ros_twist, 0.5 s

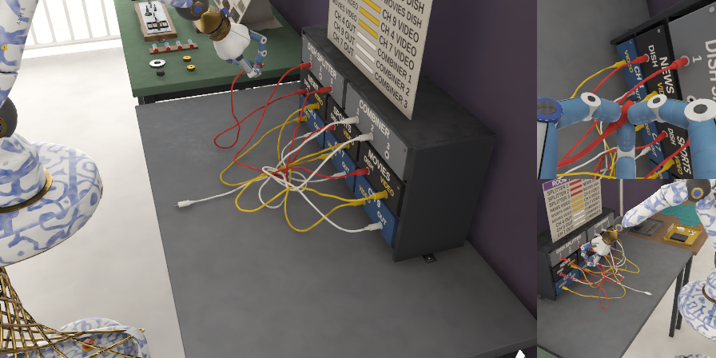R 642 191 1062, 62 21 -76, 62 -71 32, 10, tips 0 -15 132, 9 5 131, -12 7 132. Base. Camera 315 -970 1628, 23 76 -60, 96 -30 -1

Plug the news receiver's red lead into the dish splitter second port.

twist: {linear: {x: 0.170, y: -0.090, z: -0.025}, angular: {x: 0.03, y: -0.41, z: -0.55}}
gripper: {position: 0.000}
thumb: {thumb_x: 0.000, thumb_y: 0.000, thumb_z: 0.000}
index: {index_x: 0.000, index_y: 0.000, index_z: 0.000}
middle: {middle_x: 0.000, middle_y: 0.000, middle_z: 0.000}
cmd_vel: {linear: {x: 0.000, y: 0.000}, angular: {z: 0.000}}
